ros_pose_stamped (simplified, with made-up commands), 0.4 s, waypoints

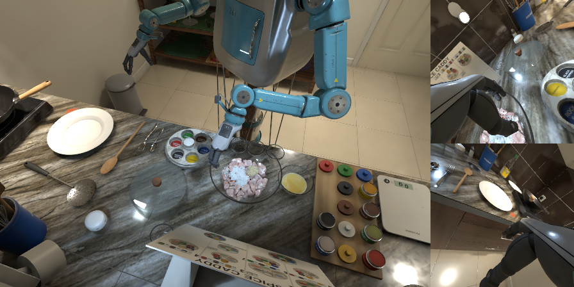R 382 -405 103, 0 0 -100, 100 0 0, 96, tips 15 -12 123, 21 106 124, 4 106 125. L 410 257 111, 0 -1 -100, -92 -40 0, 59, tips 15 -10 124, 24 -84 125, 7 -84 125. Base. Camera 728 645 796, -38 -50 -78, -79 61 -1
right_pose: {position: {x: 0.3824, y: -0.4050, z: 0.1028}, orientation: {x: 0.707, y: 0.707, z: 0.000, w: 0.000}}
right_gripper: {position: 0.0960}
right_thumb: {thumb_x: 0.0150, thumb_y: -0.0120, thumb_z: 0.1231}
right_index: {index_x: 0.0212, index_y: 0.1056, index_z: 0.1243}
right_middle: {middle_x: 0.0040, middle_y: 0.1063, middle_z: 0.1253}
left_pose: {position: {x: 0.4098, y: 0.2573, z: 0.1115}, orientation: {x: 0.837, y: -0.547, z: 0.004, w: 0.003}}
left_gripper: {position: 0.0591}
left_thumb: {thumb_x: 0.0151, thumb_y: -0.0098, thumb_z: 0.1243}
left_index: {index_x: 0.0240, index_y: -0.0839, index_z: 0.1255}
left_middle: {middle_x: 0.0066, middle_y: -0.0838, middle_z: 0.1253}
base: {forward: 0.0000, left: 0.0000, turn_left: 0.000}

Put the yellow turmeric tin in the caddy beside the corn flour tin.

right_pose: {position: {x: 0.3822, y: -0.4050, z: 0.1028}, orientation: {x: 0.707, y: 0.707, z: -0.001, w: 0.000}}
left_pose: {position: {x: 0.3689, y: 0.3668, z: 0.1138}, orientation: {x: 0.937, y: -0.349, z: 0.000, w: 0.000}}
left_gripper: {position: 0.0590}
left_thumb: {thumb_x: 0.0150, thumb_y: -0.0092, thumb_z: 0.1243}
left_index: {index_x: 0.0239, index_y: -0.0841, index_z: 0.1255}
left_middle: {middle_x: 0.0065, middle_y: -0.0840, middle_z: 0.1253}
base: {forward: -0.0001, left: -0.0001, turn_left: 0.000}
